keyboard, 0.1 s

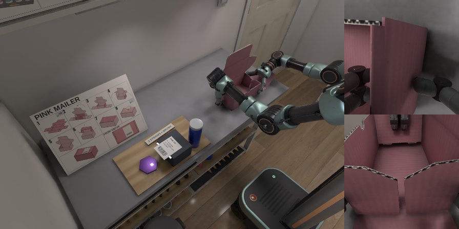R 464 878 989, -73 41 -55, -60 -1 80, 126, tips 0 -70 145, 12 76 146, -12 70 146. L 305 876 867, 40 88 25, -68 47 -56, 28, tips 0 21 129, 12 -24 131, -12 -24 131. Base. Camera 913, 0 76 65, 100 0 0

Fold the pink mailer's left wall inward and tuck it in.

R> thumb 0 -1 0 index 0 2 -1 middle 0 1 0 L> a1 f1 x3 index 0 2 -1 middle 0 2 -1
